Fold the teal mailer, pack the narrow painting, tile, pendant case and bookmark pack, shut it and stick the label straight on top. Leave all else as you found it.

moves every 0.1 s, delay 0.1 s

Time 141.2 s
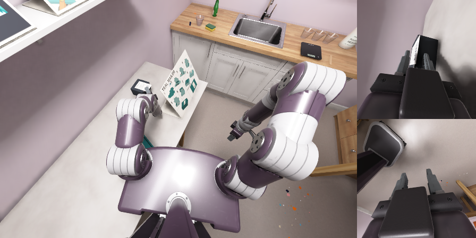C562 R581679317500600500572500570051e573553301 L437692418458508590510599496035e461624338

hold
hold
hold
L502501498
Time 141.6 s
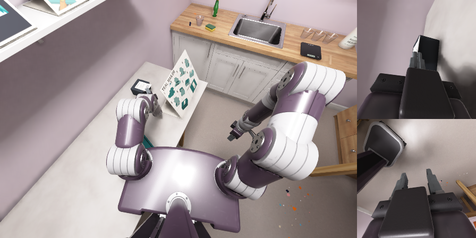C562 R581679317500600500572500570051e573553302 L436691418458507590510599497000e461624338

L505497496498500497500
L509488491
L511476483499501497500
L507469478500506497500
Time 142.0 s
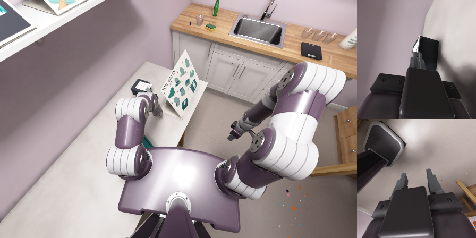C563 R581679317500600500572500570051e574553301 L439689416458509590512599495000e463620337

L502468474501511498500
L497472472502513498500
L493476469502514498500
L491481466503515499500
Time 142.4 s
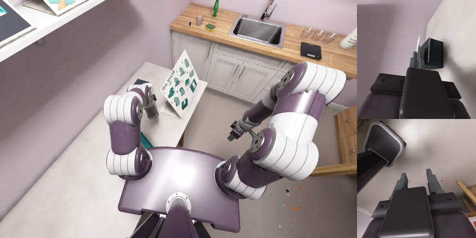C562 R581679317500600500572500570051e573553302 L440676405471510595515599494000e457603334

L489485463503515498500
L487488462502514498500
L488490464502513498500
L493494478502509499500
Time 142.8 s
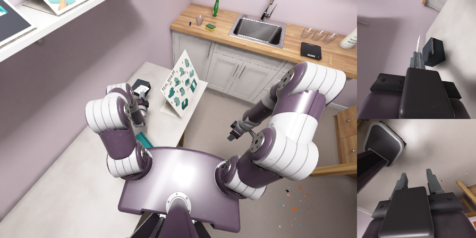C562 R581679317500600500572500570051e573553302 L436669390493509599516598492000e442596327

L497498492
hold
hold
hold
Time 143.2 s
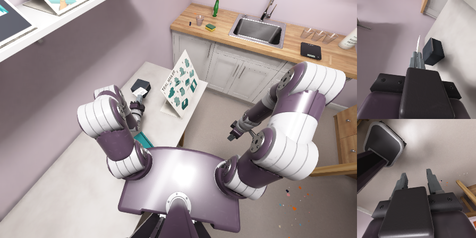C562 R581679317500600500572500570051e574553302 L434668384501507600516598493000e435596323

B498500505
B493501514
L500498498 B488501524
B483501534
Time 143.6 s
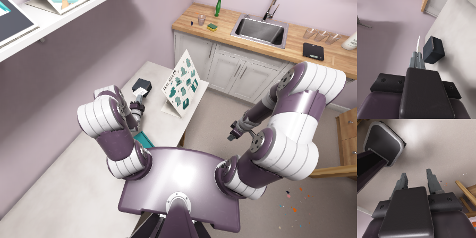C563 R580679317500600500572500570051e573553301 L434668384501507600516598493000e435596322

B478501544
B475501552
B471501559
B468502565
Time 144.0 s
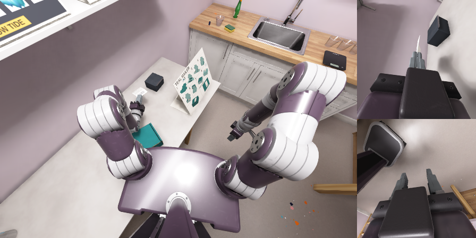C563 R581679317500600500572500570051e574553301 L434668384501507600516598493000e435595323

B466502570
B464501574
B462501577
B461501578
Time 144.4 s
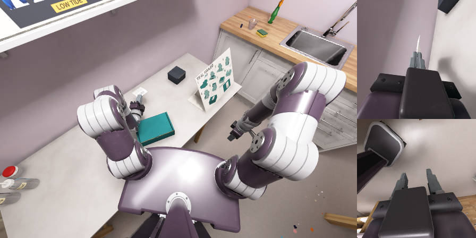C563 R581679317500600500572500570051e574553301 L435668384501507600516598493000e436595323

B462501578
B463501576
B464501573
B466501569
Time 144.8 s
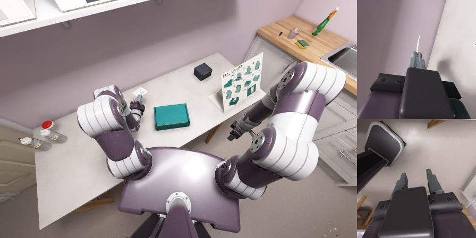C562 R581679317500600500572499570051e574553302 L435668384501507600516598493000e436595323

L501499499 B469501563
B473501556
B476501549
B480501541
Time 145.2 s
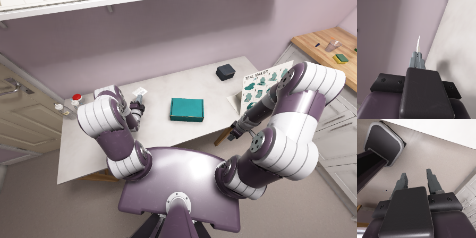C562 R581679318501600500572499570051e574553302 L435668384501507600516598493000e436596324

B485501531
B490501521
B494500511
hold
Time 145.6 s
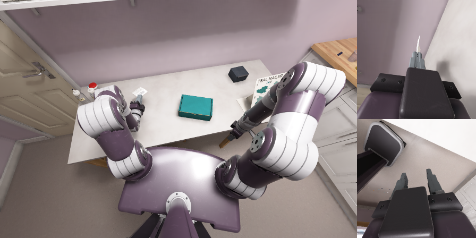C562 R581679318500600500572499570051e574553303 L435668384501507600516598493000e436596324

hold
hold
hold
hold
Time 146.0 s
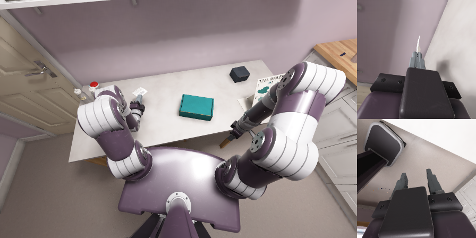C562 R581679317500600500572500570051e573553302 L434668384501507600516598493000e435596323

L523500496500507500500
L548501494499513501500
L556501493499515501500
L556501492500516501500
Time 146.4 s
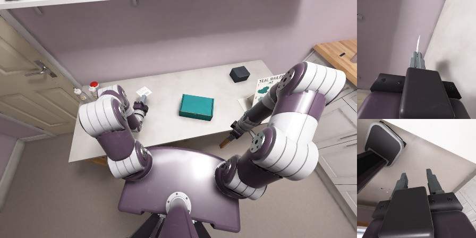C562 R581679317500600500572499570051e574553302 L445668383510508599515598491000e440596324

L555501491500516501500
L554502491499516501500
L555502491499516501500
L555502491499516501500
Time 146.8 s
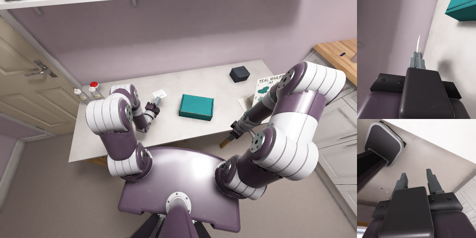C562 R581679317500600500572499570051e573553302 L469669381533509594510599487000e450596326

L555501491499517501500
L554501491499517501500
L554502490499516501500
L554501490499516501500
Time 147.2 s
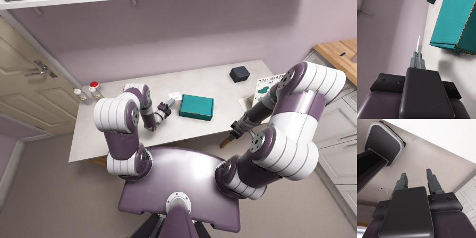C562 R581679317500600500572500570051e573553302 L493670378554511583505598483000e462596327

L554501490499516501500
L554502490499516501500
L553502490499516501500
L549501490499515501500
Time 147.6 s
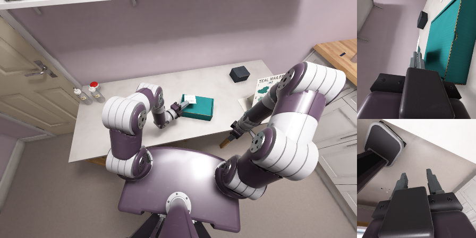C562 R581679317500600500572499570051e573553302 L517672374572513569500598481000e474596327

L530500493500510501500
hold
hold
L499499499
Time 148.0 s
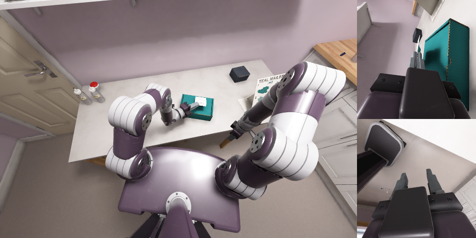C562 R580679317500600500572500570051e573553302 L531672372581514557496598481000e479597327

R498499503500499500460 L500501500
R495498522501495501460 L500508502
R490497543502490502463 L500516504
R487497551502487502500 L500517503
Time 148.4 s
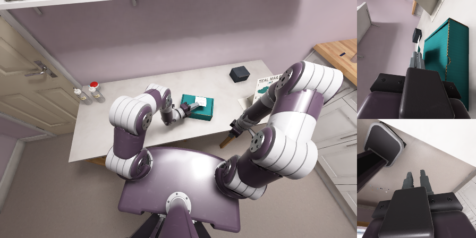C562 R580679322500600501569499572011e572554304 L531674373581514557496598481000e480598328

R487496553502487502500 L499514501499500500500
R487495552502488503500 L499512498
R487495551502488503500 L499512495498500501500
R487496552503487503500 L499510495498500501500
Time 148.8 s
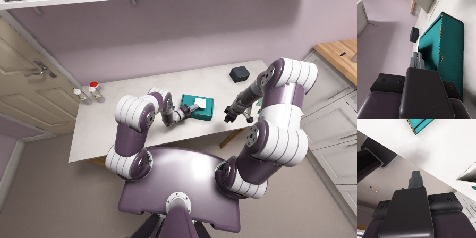C563 R574678344496600502554500584000e568558311 L531681373581515557496598480000e480605328

R487496552503487503500 L499508497498500500500
R488496552502487503500 L499507498498500500500
R487497551502488503500 L499505499498500501500
R481500549502488503500
